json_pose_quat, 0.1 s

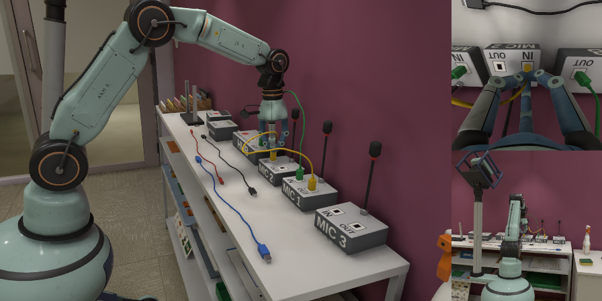R 536 49 91, 6 -4 -100, 49 87 0, 0, tips 0 -7 146, 7 4 146, -8 3 147. Base. Camera 113 -781 424, 29 89 -35, 95 -31 0
{"arm": {"position": [0.536, 0.049, 0.091], "rotation": [0.035, 0.255, 0.966, -0.009], "gripper": 0.000, "thumb": [0.000, -0.007, 0.146], "index": [0.007, 0.004, 0.146], "middle": [-0.008, 0.003, 0.147]}, "base": [0.000, 0.000, 0.000]}

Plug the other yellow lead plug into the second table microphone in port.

{"arm": {"position": [0.537, 0.050, 0.085], "rotation": [0.030, 0.256, 0.966, -0.011], "gripper": 0.020, "thumb": [0.000, 0.009, 0.135], "index": [-0.015, -0.009, 0.129], "middle": [0.015, -0.008, 0.129]}}
